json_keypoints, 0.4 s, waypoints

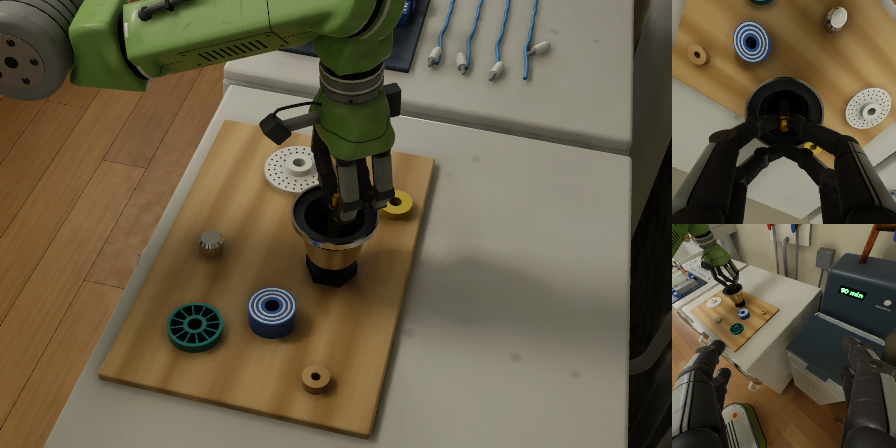R 590 -51 267, 36 70 -62, 85 -52 -10, 126, tips 18 -74 147, 18 74 147, -18 74 147, -18 -74 147. L 605 457 117, 4 5 -100, -79 61 0, 8, tips 19 12 146, 18 -12 145, -18 -5 143, -18 5 143. Base. Camera 944 -181 807, -34 61 -71, 85 53 5
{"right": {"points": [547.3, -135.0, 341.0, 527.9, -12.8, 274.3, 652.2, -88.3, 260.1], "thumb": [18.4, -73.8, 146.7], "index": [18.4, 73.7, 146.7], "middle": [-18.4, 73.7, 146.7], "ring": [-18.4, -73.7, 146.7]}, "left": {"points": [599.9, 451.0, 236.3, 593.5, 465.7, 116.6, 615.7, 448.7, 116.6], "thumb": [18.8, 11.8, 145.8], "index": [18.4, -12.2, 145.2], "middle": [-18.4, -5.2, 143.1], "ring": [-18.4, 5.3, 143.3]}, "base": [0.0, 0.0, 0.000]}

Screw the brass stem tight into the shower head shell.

{"right": {"points": [547.3, -135.1, 341.1, 527.9, -12.9, 274.4, 652.2, -88.4, 260.2]}, "left": {"points": [602.5, 443.1, 235.8, 611.7, 452.1, 116.0, 610.7, 432.1, 116.1], "thumb": [17.9, -3.3, 138.8], "index": [18.4, 7.8, 136.2], "middle": [-18.4, 8.8, 136.1], "ring": [-18.4, -9.7, 135.3]}, "base": [0.2, 0.0, 0.000]}
